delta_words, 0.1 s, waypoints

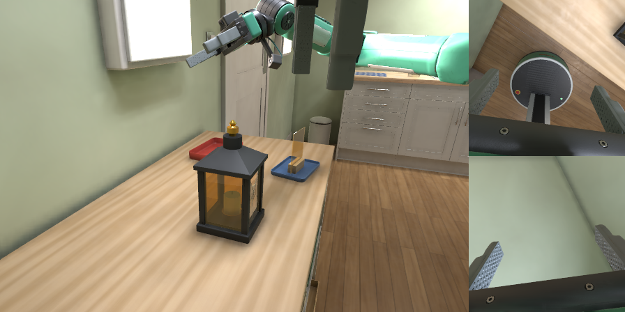R -69 39 666, -77 39 -50, 41 -30 -86, 110. L 86 32 329, 0 100 0, -7 0 100, 110. Camera 434, 0 37 93, 100 -1 0

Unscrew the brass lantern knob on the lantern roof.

R right 3 down 21 near 7 tipnear 5 cw 6 tipright 14 L right 0 tipaway 0
